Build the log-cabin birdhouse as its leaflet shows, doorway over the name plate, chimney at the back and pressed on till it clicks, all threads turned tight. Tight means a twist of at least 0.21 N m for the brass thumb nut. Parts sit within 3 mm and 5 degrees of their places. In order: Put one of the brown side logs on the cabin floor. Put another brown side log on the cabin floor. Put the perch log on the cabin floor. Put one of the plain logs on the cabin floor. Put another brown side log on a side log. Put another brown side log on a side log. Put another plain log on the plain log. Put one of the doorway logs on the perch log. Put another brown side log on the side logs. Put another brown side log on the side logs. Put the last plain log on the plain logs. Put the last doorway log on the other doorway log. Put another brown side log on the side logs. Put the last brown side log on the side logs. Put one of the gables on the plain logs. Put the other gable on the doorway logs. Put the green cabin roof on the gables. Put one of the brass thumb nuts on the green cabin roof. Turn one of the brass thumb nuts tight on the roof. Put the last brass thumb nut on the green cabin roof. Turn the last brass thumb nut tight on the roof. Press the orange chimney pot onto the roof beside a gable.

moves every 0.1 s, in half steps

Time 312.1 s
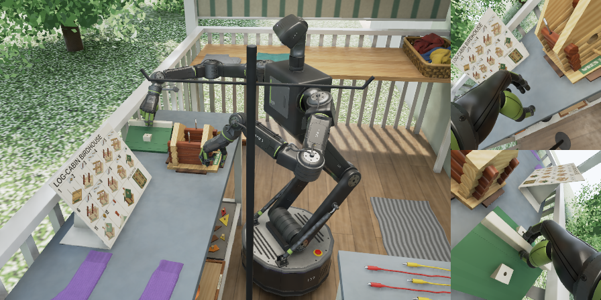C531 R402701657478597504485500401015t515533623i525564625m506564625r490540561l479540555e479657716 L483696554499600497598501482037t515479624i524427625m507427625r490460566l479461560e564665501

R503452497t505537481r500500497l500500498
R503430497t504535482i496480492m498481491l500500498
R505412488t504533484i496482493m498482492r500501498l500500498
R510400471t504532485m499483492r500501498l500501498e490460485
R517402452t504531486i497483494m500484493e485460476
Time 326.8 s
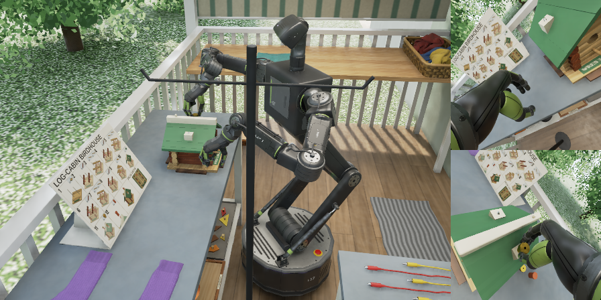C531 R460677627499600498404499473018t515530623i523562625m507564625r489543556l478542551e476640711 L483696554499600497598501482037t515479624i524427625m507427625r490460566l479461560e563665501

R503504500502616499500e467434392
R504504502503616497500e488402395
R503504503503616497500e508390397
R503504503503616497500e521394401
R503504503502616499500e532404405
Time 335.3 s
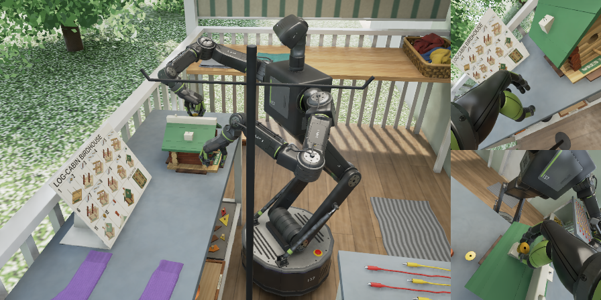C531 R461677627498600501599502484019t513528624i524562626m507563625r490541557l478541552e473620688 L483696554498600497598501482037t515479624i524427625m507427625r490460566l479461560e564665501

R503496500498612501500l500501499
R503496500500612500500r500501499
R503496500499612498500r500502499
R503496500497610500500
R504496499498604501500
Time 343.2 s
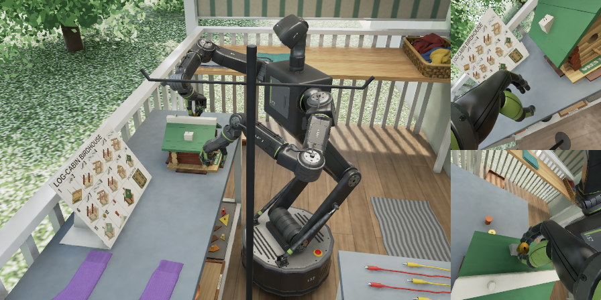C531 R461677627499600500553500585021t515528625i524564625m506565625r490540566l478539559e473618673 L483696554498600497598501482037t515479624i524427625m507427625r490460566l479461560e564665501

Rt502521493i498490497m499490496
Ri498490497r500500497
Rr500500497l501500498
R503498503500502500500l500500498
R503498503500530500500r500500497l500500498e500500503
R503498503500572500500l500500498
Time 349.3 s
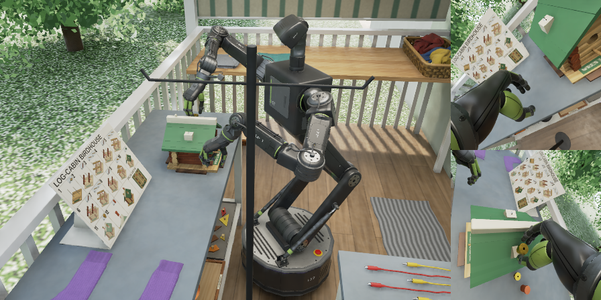C531 R461675627499600501432500427031t515524624i523570626m506570625r490540566l478539559e489615719 L483696554498600497598501482037t515479624i524427625m507427625r490460566l479461560e563665501

R498498501497418500500e497556531
R498498501497424500500
R498498501500422500500
R500498500500416500500e473544486
R500498500500408500500
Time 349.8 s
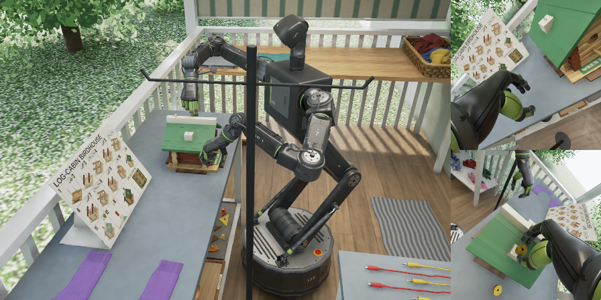C531 R461675627499600501503501400031t515524624i523570626m506570625r490540566l478539559e485628722 L483696554499600497598501482037t515479624i524427625m507427625r490460566l479461560e563665501

R500500503500400500500
R501498502498394501500e456516435
R502498499498392501500
R503498497500390500500e458504410
R504500499500390500500
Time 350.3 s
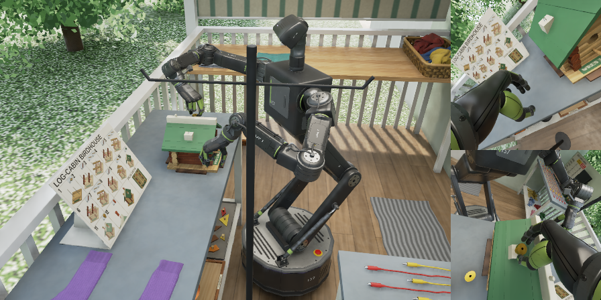C531 R461675627499600500587500450031t515524624i523570626m506570625r490540566l478539559e474633704 L483696554499600497598501482037t515479624i524427625m507427625r490460566l479461560e563665501

R503500500501392502500e473492405
R501504502503392503500e480486405
R501504502503390503500e488486411
R501506502501390502500e498466420
R501504502501390502500e513434429
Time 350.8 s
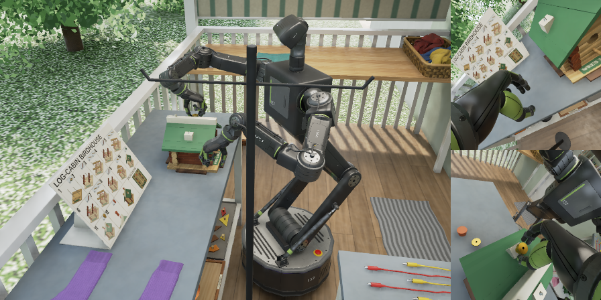C531 R461676626500600499587500549031t515524624i523570626m506570625r490540566l478539559e470629681 L483696554499600497598501482037t515479624i524427625m507427625r490460566l479461560e564665501

R500504503501396504500e521428441
R501502504501414502500e519450463
R503500503501454502500
hold
hold
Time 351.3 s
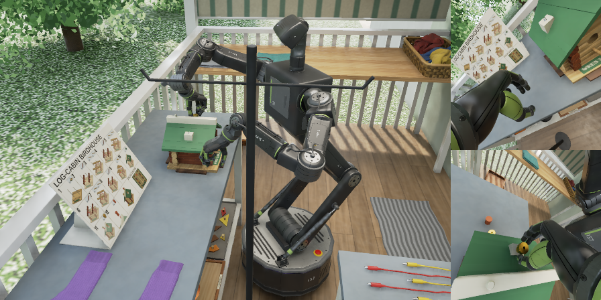C531 R461677626499600501553500585031t515524624i523570626m506570625r490540566l478539559e473618672 L483696554498600497598501482037t515479624i524427625m507427625r490460566l479461560e564665501

R500498503500500500500
hold
hold
Rt500509500i500494500m500491500
Rt500510500m500490500
Rt500505500i500493500m500495500
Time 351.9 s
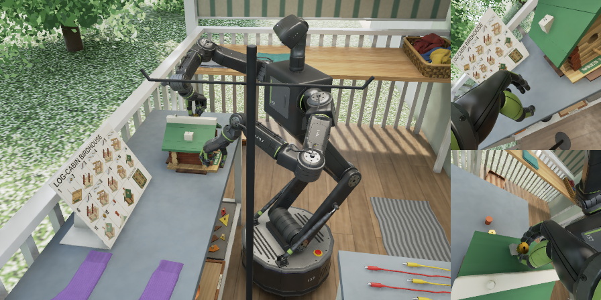C531 R461677626499600501553500585022t515528625i523565626m507564626r490540566l478539559e473618672 L483696554498600497598501482037t515479624i524427625m507427625r490460566l479461560e564665501

Ri500498499
Rt501510497i500495498m500495497r500500499l501500499
Rt501518494i499492497m499491496r500500497l501500497
Rt501517495i499493498
Rt501514496m499493497r500500497
R503498503500516500500r500500497l501501498
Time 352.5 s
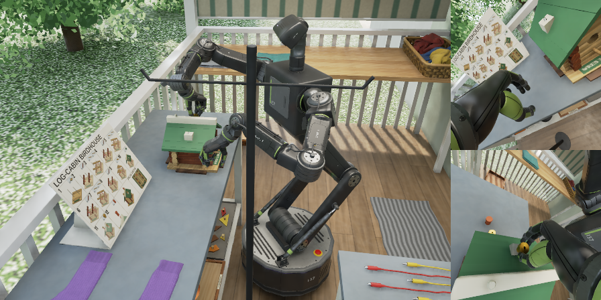C531 R460677626499600501553500585019t515529624i524564625m506564625r490540563l479539557e473618672 L483696554499600497598501482037t515479624i524427625m507427625r490460566l479461560e564665501

R503498503500554500500l501501498e498506510
R501498502500588500500r500500497l500500498
R501498502500606500500i499495499l500500498e497506537
R501498502500610500500r500501497l500500498
R503496500500612500500
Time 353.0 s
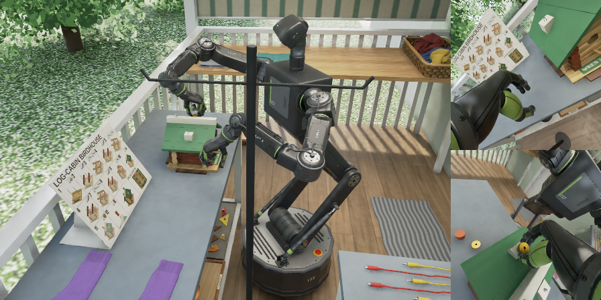C531 R460677627499600501598501522019t515529624i524564625m506564625r490540559l479540553e473619681 L483696554498600497598501482037t515479624i524427625m507427625r490460566l479461560e564665501

R503498500500612500500i499494498r500501498l500501498e505532593
R503498500500610500500r500501498e510542602
R503496500499612498500
R503496500499612498500r499501499l500501499
R503496500500610500500e545490585
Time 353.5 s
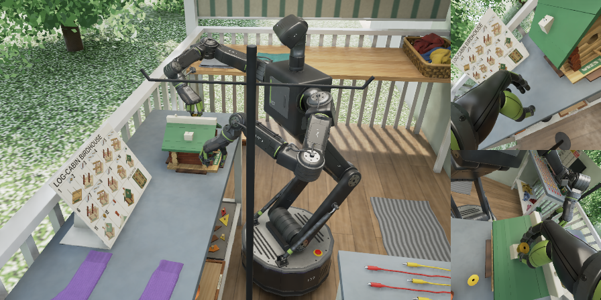C531 R460678627500600501558501419019t515529624i523564625m506564625r490542556l478542551e480624712 L483696554499600497598501482037t515479624i524427625m507427625r490460566l479461560e564666501

R504496499500606500500t501515495m500492497r500502499
R504496499499600498500t501518495i499493498m500491497
R503496497499588498500t502520494i499492498m500490497r500501500
R503496497500580500500m500490496e526476522
R506496498502576499500e517486514
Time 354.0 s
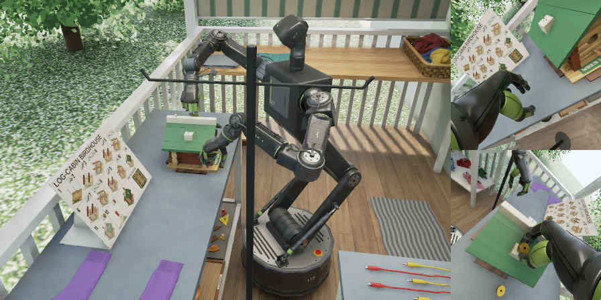C531 R461678627500600500482500402019t514529624i524563625m506564625r490543556l478542551e488620722 L483696554499600497598501482037t515479624i524427625m507427625r490460566l479461560e563665501

R506496498502572499500e507494505
R504498499503572500500e498496494
R504498499503574500500t505520494m500489496e489490481
R504498499504582499500e479484463
R504500499504588499500
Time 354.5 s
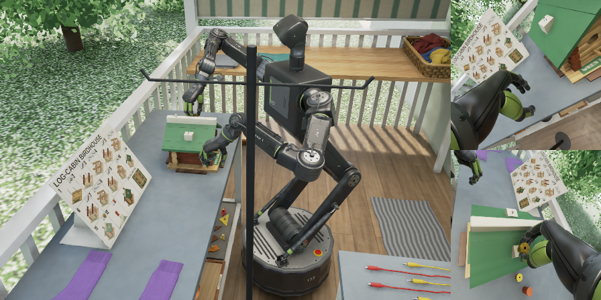C531 R460677627501600499422500438019t513530624i524563625m506565626r490543556l478542551e487618719 L483696554499600497598501482037t515479624i524427625m507427625r490460566l479461560e563665501

R504500499504596499500
R504500499504604499500t506519494i498492497m499487495e473444397
R503500500506610500500
R503500500507612499500e481458378
R503500500506614498500
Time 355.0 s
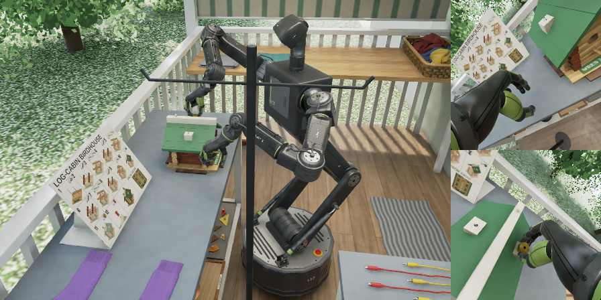C531 R460677627500600498404500530019t516530624i523564625m506564625r490543556l478542551e482606694 L483696554499600497598501482037t515479624i524427625m507427625r490460566l479461560e563665501

R503500500504614499500e495478392
R503500500504612499500t501519494m500489496
R503500500504612499500e494504421
R503500500504610499500
R503500500503602497500e503498445
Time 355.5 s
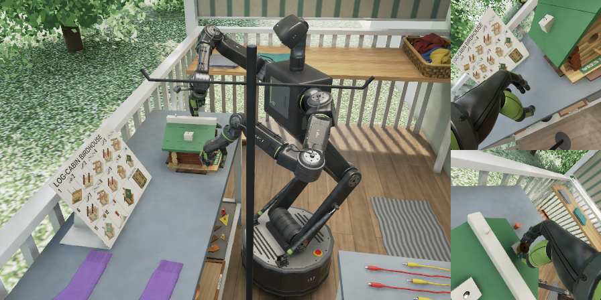C531 R461677626498600500479500598019t517530624i523564625m506564625r490543556l478542551e480604671 L483696554499600497598501482037t515479624i524427625m507427625r490460566l479461560e563665501

R501498502502564499500
R503498500500524500500e507494484
Rt500516495i499492498m500491496
Rt499514496i500493499
Rt499516495i499492498
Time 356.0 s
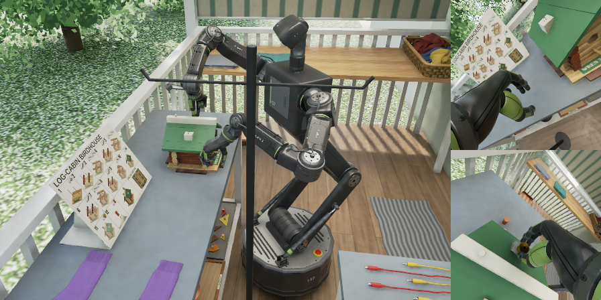C531 R461677626499600500508500600019t517530624i524564625m506564625r490543556l478542551e482603667 L483696554498600497598501482037t515479624i524427625m507427625r490460566l479461560e564665501

Rt499518494m499490496
Rt499519493i498491497
Rt500510497i499495499m500495498
Rt501500500i501500500m501500500
Rt500498500i501502500m501502500
Rt500496500i500504500m500504500
Rt499495500i499505500m500505500r500499502l500499501
Rt499496500i499505500r500500504l501497503
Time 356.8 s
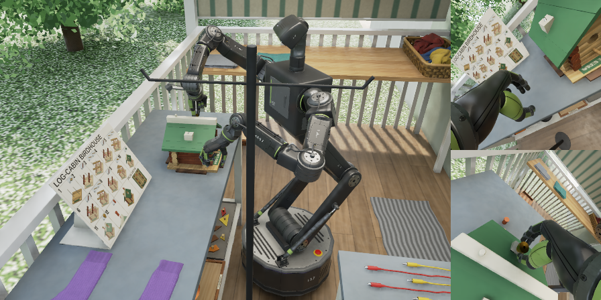C531 R461677626499600500508500600027t517525624i524568626m507568625r490543556l478542551e482603667 L483696554498600497598501482037t515479624i524427625m507427625r490460566l479461560e564665501

Rt499498500i500502500r500499504l500499504
Rr500497504l500499503
R501498504500478500500t499500500r500497504l501500506
R501496504500438500500r500498504
R501492502500408500500r500500502
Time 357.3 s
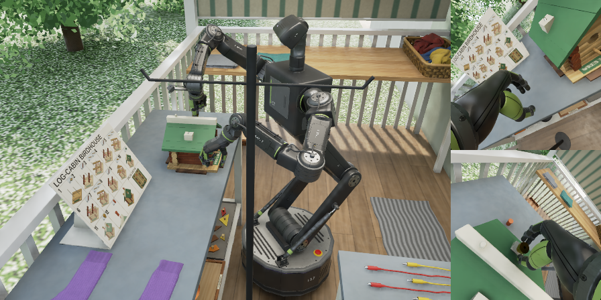C531 R461677626500600500477500597031t515523624i524570626m507570626r490540564l479539559e483601671 L483696554499600497598501482037t515479624i524427625m507427625r490460566l479461560e563665501

R503492500497396500500r500500502l500500501e511480548
R503494503497394500500e512484563
R503492503498392501500r500500502
R503494503498392501500r500501501
R501494502497390500500e509520604
